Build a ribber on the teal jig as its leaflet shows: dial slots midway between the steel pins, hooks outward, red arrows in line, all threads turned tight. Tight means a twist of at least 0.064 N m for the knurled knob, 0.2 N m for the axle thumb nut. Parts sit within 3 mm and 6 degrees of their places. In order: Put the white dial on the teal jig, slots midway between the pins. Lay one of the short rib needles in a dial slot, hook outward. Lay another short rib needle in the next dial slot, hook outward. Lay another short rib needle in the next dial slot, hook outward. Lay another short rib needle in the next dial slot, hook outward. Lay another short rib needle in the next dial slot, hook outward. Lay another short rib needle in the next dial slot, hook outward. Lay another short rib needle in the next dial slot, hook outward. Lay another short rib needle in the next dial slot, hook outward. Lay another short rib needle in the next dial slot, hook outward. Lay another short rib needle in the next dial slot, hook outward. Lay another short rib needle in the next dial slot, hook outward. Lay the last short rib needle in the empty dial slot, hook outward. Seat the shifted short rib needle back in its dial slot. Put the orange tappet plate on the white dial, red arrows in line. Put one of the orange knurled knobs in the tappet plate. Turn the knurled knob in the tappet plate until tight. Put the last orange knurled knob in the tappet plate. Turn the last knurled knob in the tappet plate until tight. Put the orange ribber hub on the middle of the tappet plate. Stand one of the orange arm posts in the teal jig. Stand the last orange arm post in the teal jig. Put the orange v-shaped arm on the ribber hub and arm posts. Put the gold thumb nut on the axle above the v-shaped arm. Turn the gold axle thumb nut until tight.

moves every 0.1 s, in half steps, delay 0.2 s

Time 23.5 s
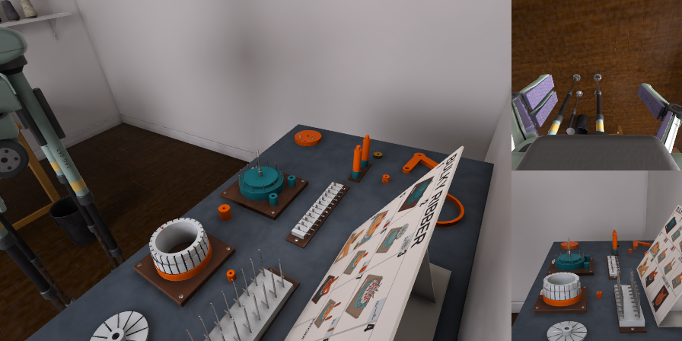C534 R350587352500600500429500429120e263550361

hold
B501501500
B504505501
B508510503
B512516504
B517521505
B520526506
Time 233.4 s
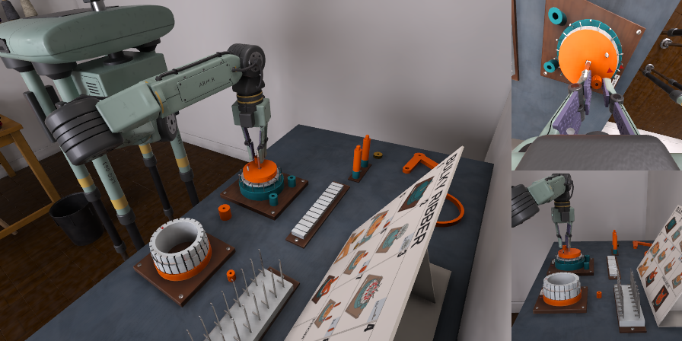C534 R492604422500600500405500530019e422551365

R499498498500464500500
R500496496500418500500
R501498497500388500500
R502500499500380500500e518532491
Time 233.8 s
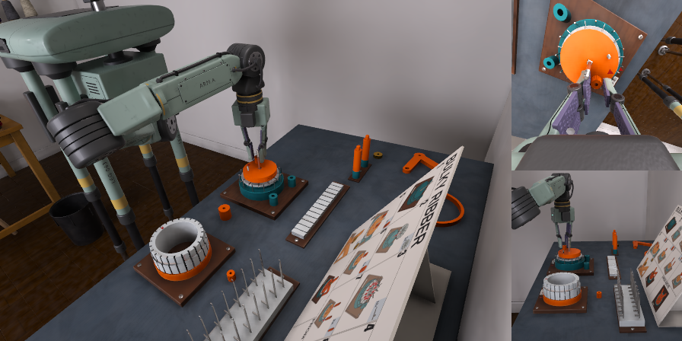C534 R492603422500600500400500503019e424556363

R500500500500378500500e504506498
R500500500500378500500e500500500
R500500500500382500500e500500500
R500500500500382500500e498496501
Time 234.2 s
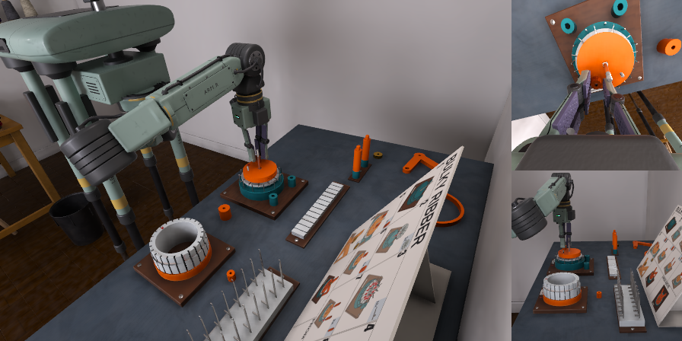C534 R492603422500600500434500425019e426560362

R500500500500380500500e500498500
R500500500500378500500e500500500
R500500500500378500500e502504499
R502500499500378500500e504508498
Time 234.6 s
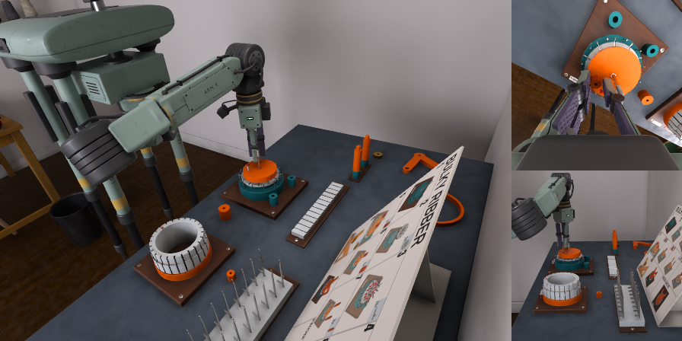C534 R492603422500600500503500400019e426560362

R502500499500380500500e500500500
R500500500500378500500e498496501
R498500501500378500500e500500500
R500500500500380500500e500500500
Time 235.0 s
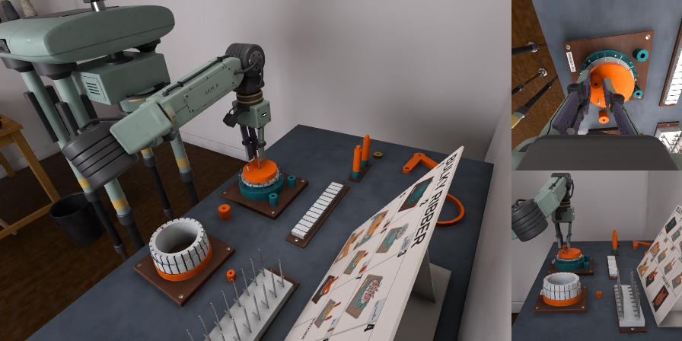C534 R492603421500600500586500448019e426561362

R500502500500380500500e498496501
R500504500500380500488e500502500
R500506500500416500500e500502500
R500504500500460500500
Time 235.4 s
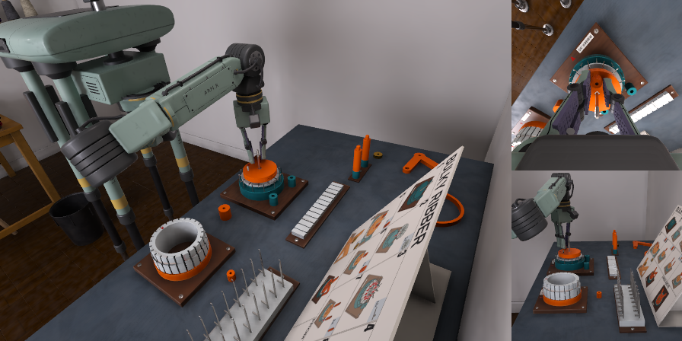C534 R492603422500600500595500531019e426561362

hold
R500500500
hold
hold
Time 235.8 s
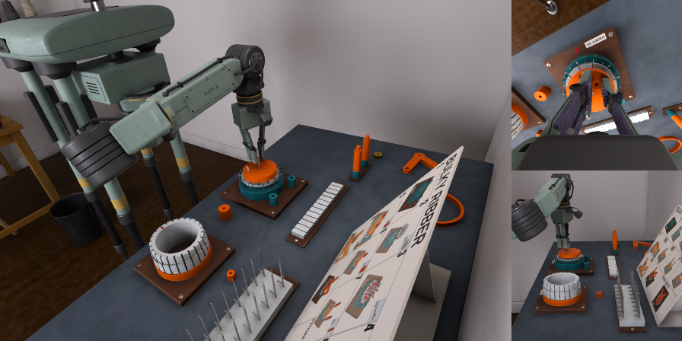C534 R492604422500600500588500548014e426561362

R500500500500534500500
R500500500500582500500e478454513
R500500500500612500500
R500500500500622500500e481462511
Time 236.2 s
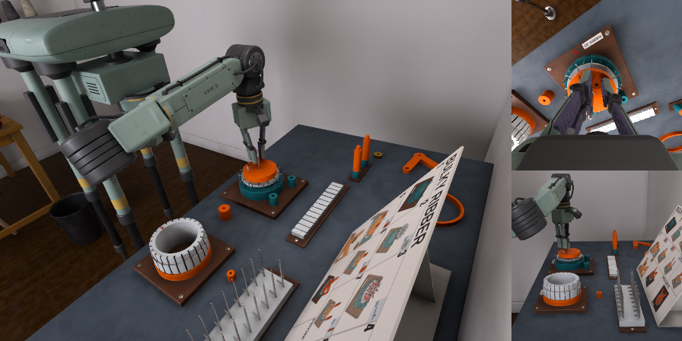C534 R492604422500600500595500532014e426560362

R500500500500622500500e495490503
R499500498500622500500e498498501
R499500498500620500500e498498501
R500500500500620500500e502502499
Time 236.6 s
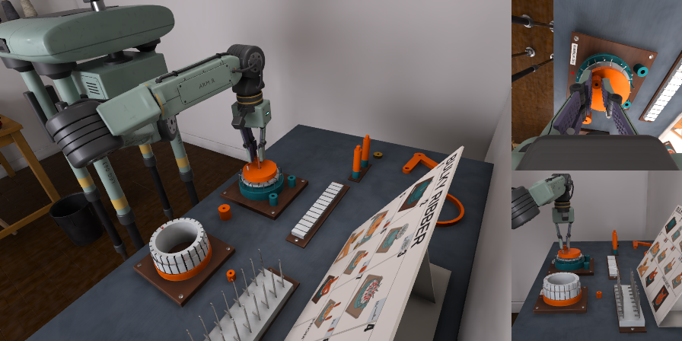C534 R492604422500600500580500440014e422552365

R500500500500598500500e501498502
R500500500500566500500
R499500498500546500500e500502500
R499500498498542501500e506512495
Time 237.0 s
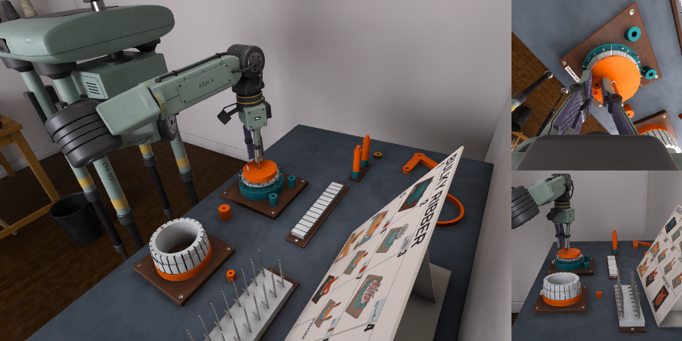C534 R492604422500600500523500403014e422551365

R500500500498540501500
R502500499500540500500
R501500497500562500500e498496501
R499500498500594500500e502504499
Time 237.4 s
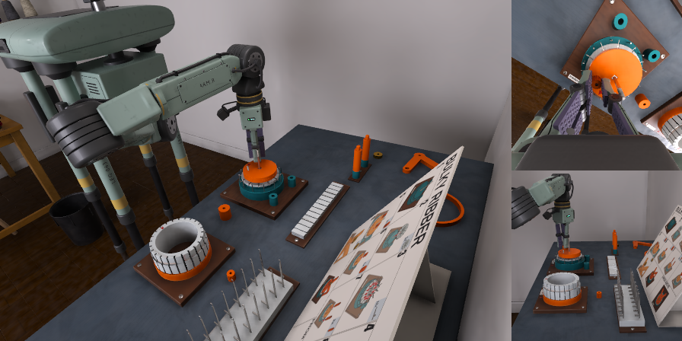C534 R492604422500600500493500400014e422551365

R499500498497616499500e499496503
R499500498497620499500e499496503
R501500497498596501500e505506497
R501500497500566500500e509514496
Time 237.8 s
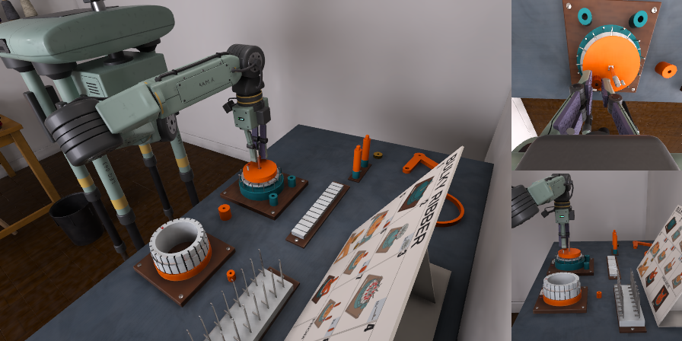C534 R492604422500600500426500432014e422551365

R501500497500548500500
R500500500500498500500e500500500
hold
hold
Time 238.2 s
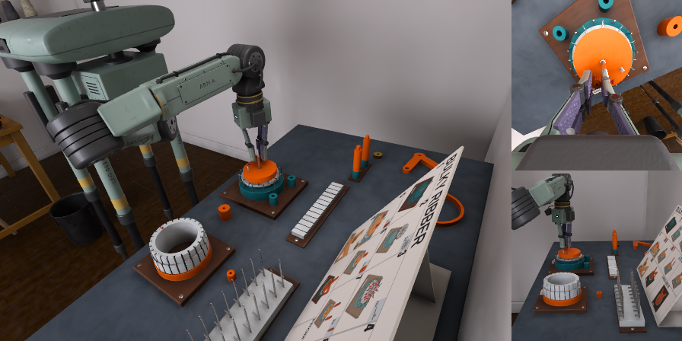C534 R492604422500600501410500457014e423552364

hold
hold
R502500499499516498500
R502500499499532498500
R500500500500526500500
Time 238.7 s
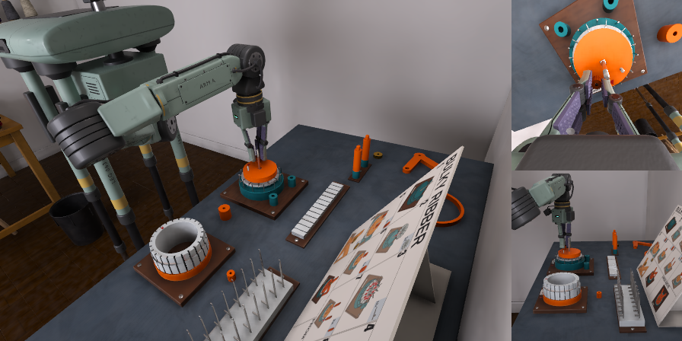C534 R492604422500600500410500457014e423552365

hold
hold
hold
hold
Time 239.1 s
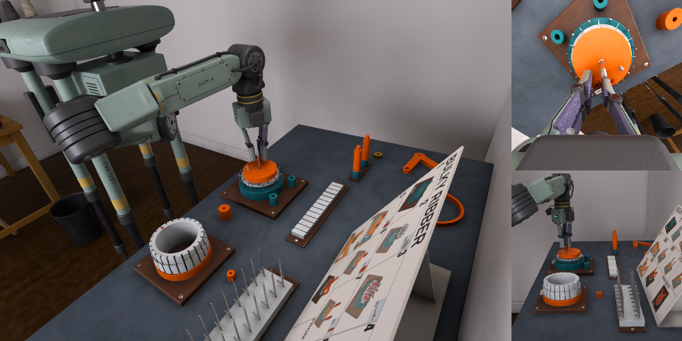C534 R492604422500600501405501468014e422550365

R497500499498500501510
R497500499498500501505
hold
R500500500
R500488500501496502500
R500464500501492502500
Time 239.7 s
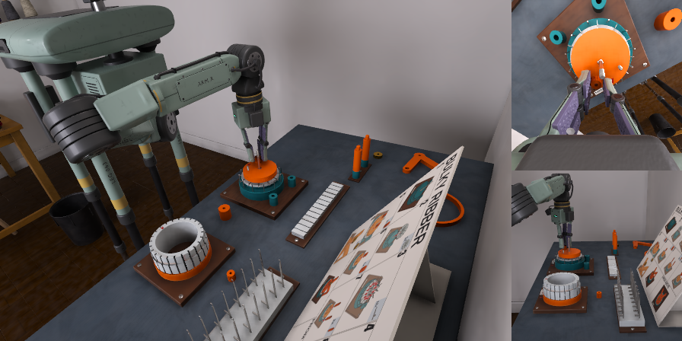C534 R492604422500600500405500468019e422550365

R499440494500470500500
R497424486500434500500
R495426467500410500505e507530488
R491440444500400500500e483516493
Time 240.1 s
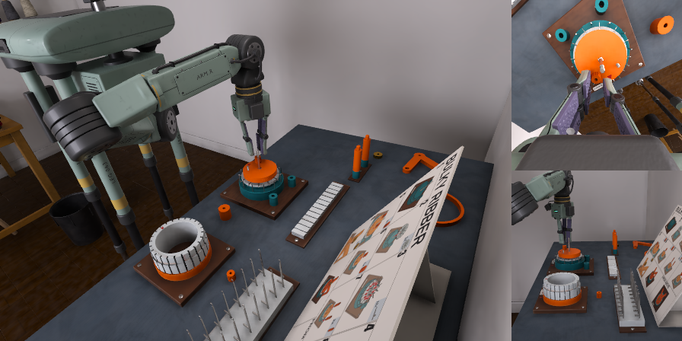C534 R492595421500600500411500454019e423551365

R485458427500398500500e458506496
R483478419501398502500e449508496
R483496415499400503500e445510498
R483508415498402501500e445510500
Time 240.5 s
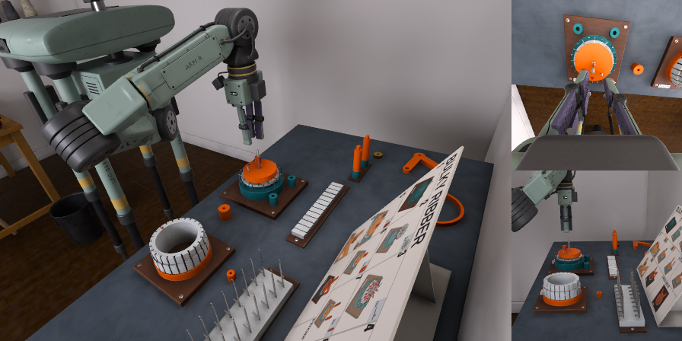C534 R489583409500600501463501407024e416554364

R484514417499404498500e444506503
R483522415500400500500e441500507
R483528415498400501504e448502508
R481532416498398501500e452498510
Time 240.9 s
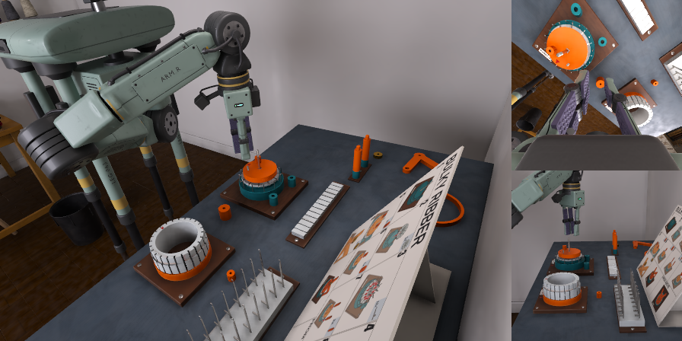C534 R486584394500600501525501403024e407556364

R484534417499398498500e456500510
R485536418499396498500e462510505
R484540421500398500500e472514502
R484544421500398500500e473508504
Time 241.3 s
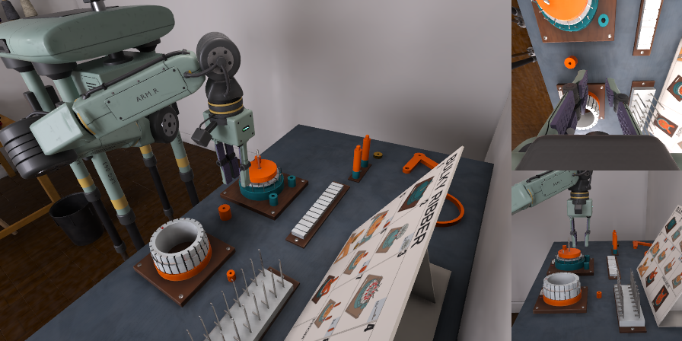C534 R482592374500600501588501452028e395557366

R485546423499398498500e479522499
R486548425499396498500e482520500
R486554427499396498500e489526496
R486556431497398499500e494538492
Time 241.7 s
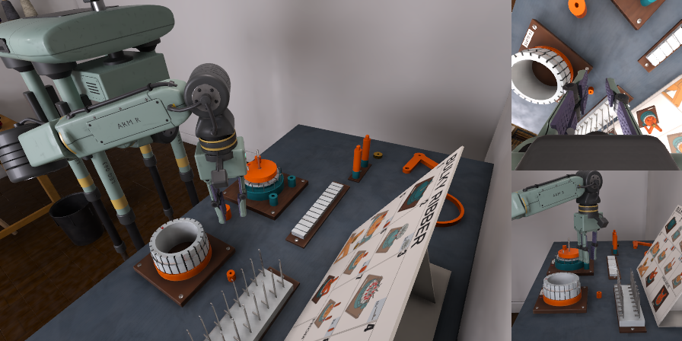C534 R479601357500600501597500524028e391561366

R489554445497412499500e495550489
R492550466500436500500e496546491
R497538486500464500500e496530495
R500522496498484501500
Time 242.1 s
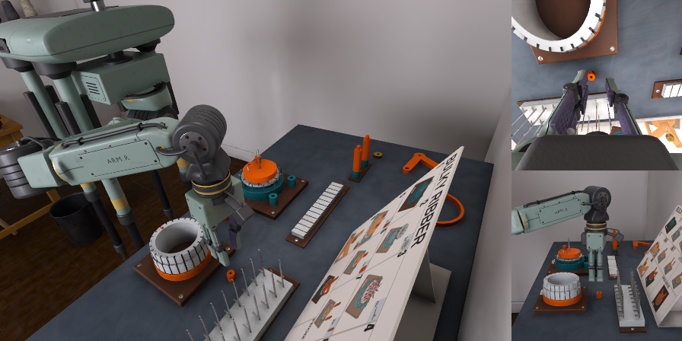C534 R476613344500600500561500579028e390569364

hold
hold
hold
R501510497
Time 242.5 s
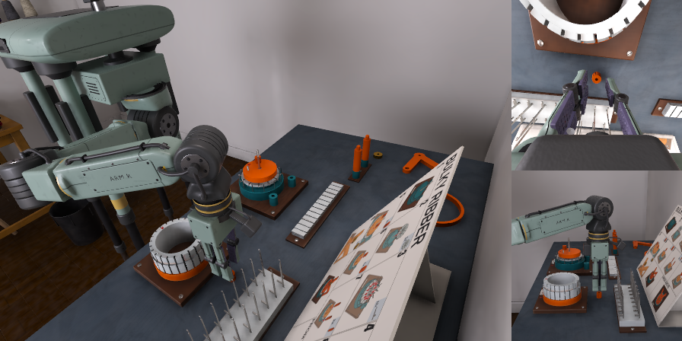C534 R476617343499600500552501585028e390571364

R501522497
R501526497
R500524500
R500516500
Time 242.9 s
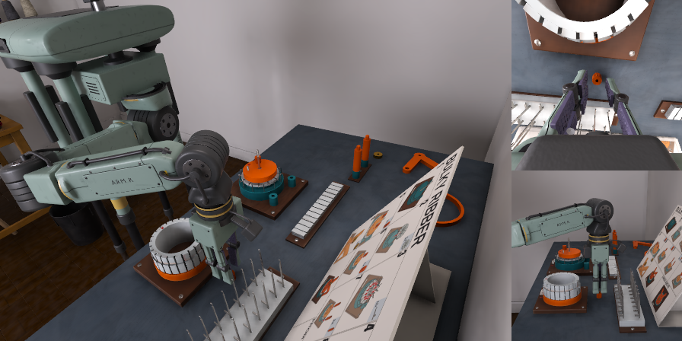C534 R476619343499600500552501585028e390572363

R500510500
hold
hold
hold
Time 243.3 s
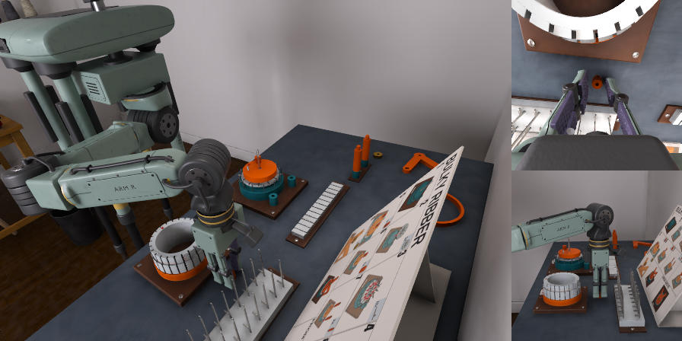C534 R476622343499600500552501585028e389575363

R500500500500500500479
hold
hold
hold
hold
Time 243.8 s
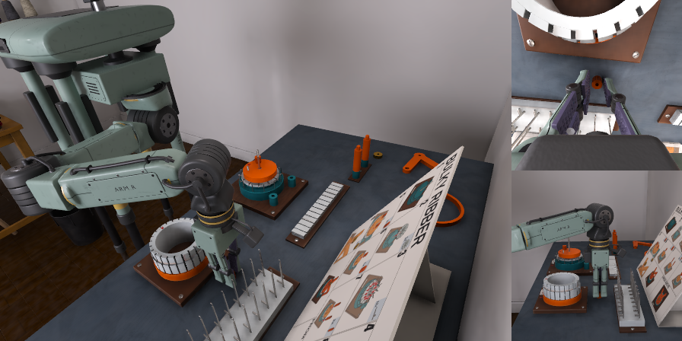C534 R476622343499600500552501585015e389575363

hold
hold
hold
R500498500
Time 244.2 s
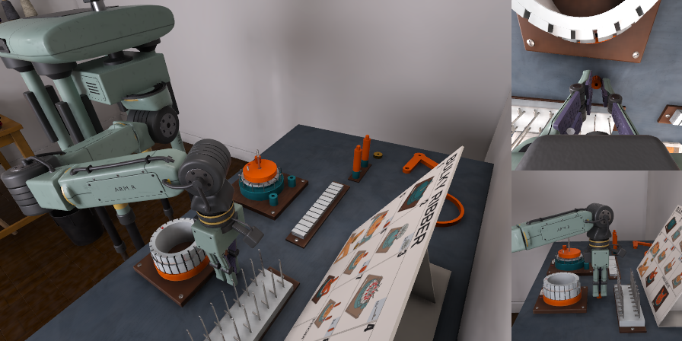C534 R476623343499600500552501585014e389575363

R500494500
R501482506500496500500
R502462517500488500500e502474504
R504448540500478500500
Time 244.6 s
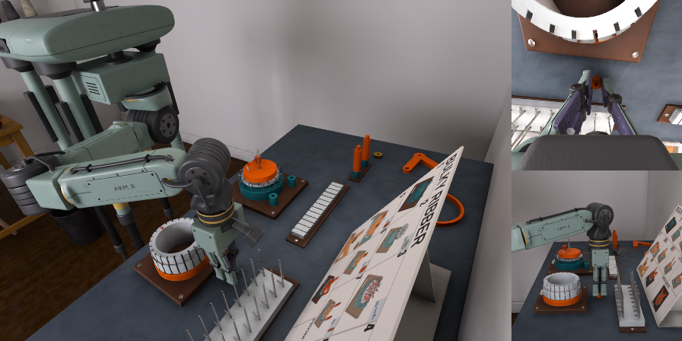C534 R476621343499600500551501586013e390574363

R508444567500468500500
R510450589500462500500e504478503
R512456597502458499500e510478502
R512460599503458501500e515480499
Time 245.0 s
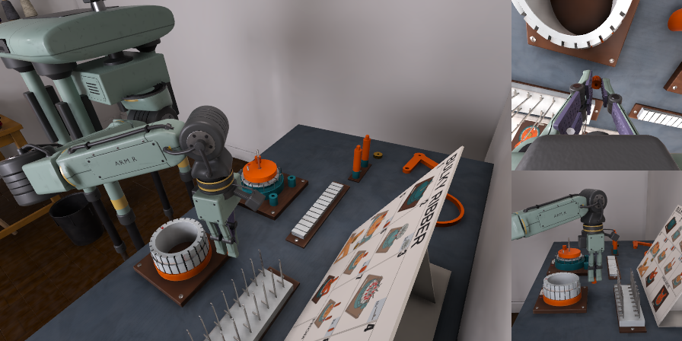C534 R478610356500600499532501595013e390568364

R511464601503458501500e523482498
R513466605503458501500e529484495
R513466605503458501500e539484494
R514468602503458501500e544482494
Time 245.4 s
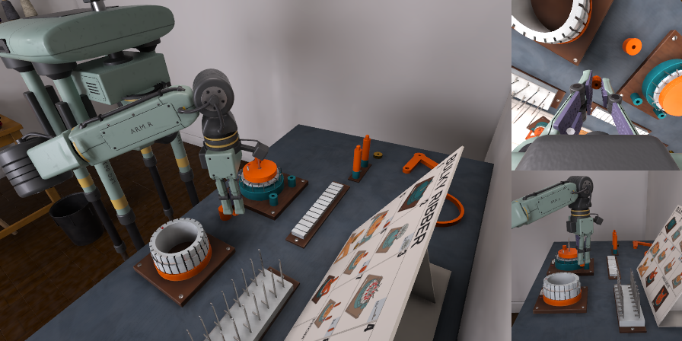C534 R480602377500600499502501600013e394564364

R514470607501458502500e553478494
R513474605502458499500e556478497
R512476603502458499500e562478499
R511486590503464501500e559484498
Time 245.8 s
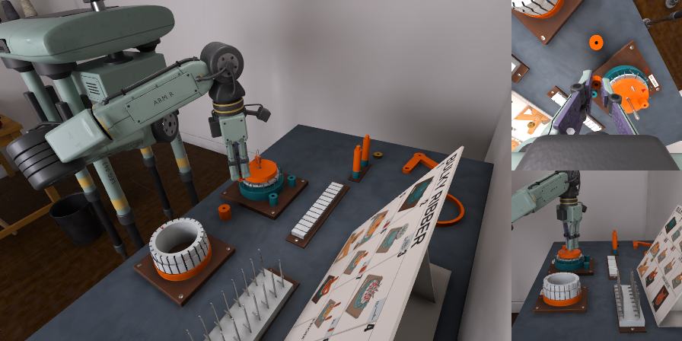C534 R483595399500600498472501596013e404559363

R508502567503474501500e547492500
R506510539503486501500
R502510517502494499500
hold
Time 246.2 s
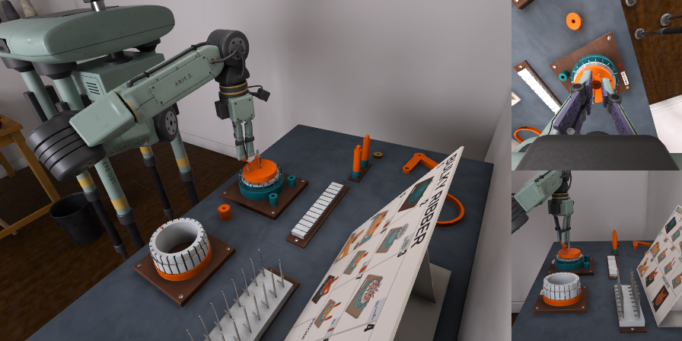C534 R484594413500600499453501588013e414557363

hold
hold
R502502499
R505504497
R505504497
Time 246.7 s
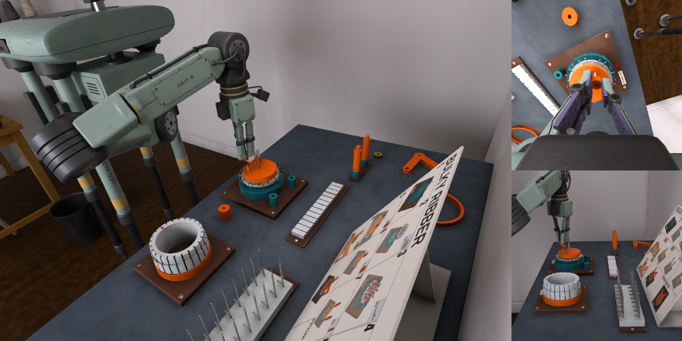C534 R485595414500600500453501588013e414557363

hold
R500504500
R500508500
R500512500
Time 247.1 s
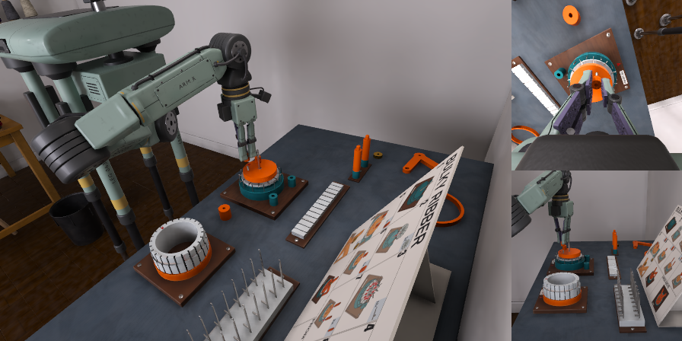C534 R485596413500600500453501588013e414558362

R500512500
R500510500
R500510500
R500510500
